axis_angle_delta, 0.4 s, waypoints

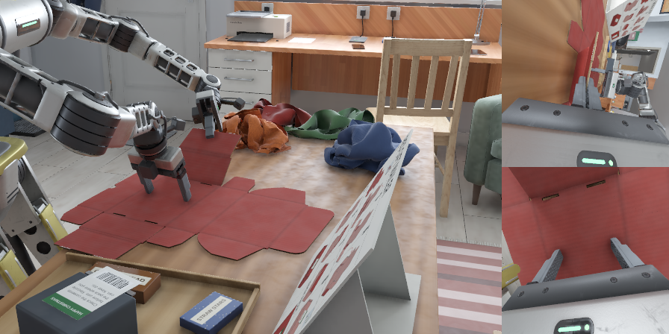R 367 31 18, 15 34 -93, 91 -41 0, 90. L 448 236 85, 10 -92 -39, -18 -40 90, 2. Base. Camera 579 -1168 534, -2 93 -35, 100 2 1

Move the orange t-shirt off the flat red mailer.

right position: 0.0 -0.1 -0.2; rotation: -0.86 0.17 -0.48 0.2
left position: -0.1 -0.3 -0.2; rotation: -0.91 0.41 0.01 8.6; gripper: 0.0
